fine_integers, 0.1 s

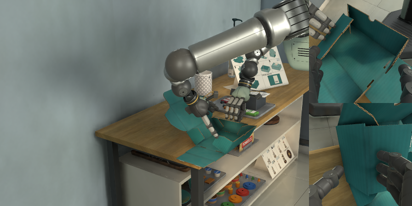R 418 -95 829, 0 52 -85, 1 85 52, 55, tips 0 -38 145, 23 36 147, 0 35 147, -23 35 147. L 421 92 872, -25 -60 -76, -58 72 -38, 126, tips 0 76 145, 23 -74 147, 0 -74 147, -23 -74 147. Base. Camera -365 1400 1473, 61 -73 -32, -77 -63 -4
41818,-9495,82888,215,30241,8471,5456,0,-3772,14492,2303,3552,14673,0,3453,14662,-2303,3515,14665,42069,9154,87172,7039,-25005,7589,12610,0,7555,14461,2303,-7396,14661,0,-7362,14676,-2303,-7386,14662,0,0,0

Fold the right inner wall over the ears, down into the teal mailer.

41780,-9513,82722,234,30278,8493,5511,0,-3709,14488,2303,3568,14669,0,3544,14668,-2303,3519,14647,42671,9489,87135,9369,-20780,10149,12610,0,7549,14463,2303,-7414,14603,0,-7394,14664,-2303,-7377,14669,1,16,3
